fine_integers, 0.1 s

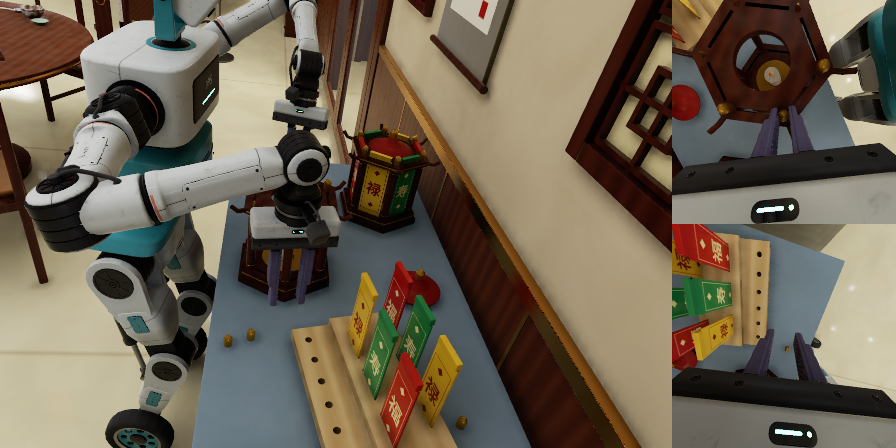R 401 -450 273, 0 0 -100, -96 -29 0, 35. L 352 29 239, -3 -26 -96, -99 13 -1, 18. Base. Camera 431 -1027 834, 4 82 -57, 99 5 15
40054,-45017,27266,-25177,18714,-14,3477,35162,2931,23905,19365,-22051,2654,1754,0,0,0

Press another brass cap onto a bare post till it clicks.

40051,-45007,27256,-25176,18712,-11,3477,35215,3007,23906,19365,-22023,2537,3454,0,-5,1
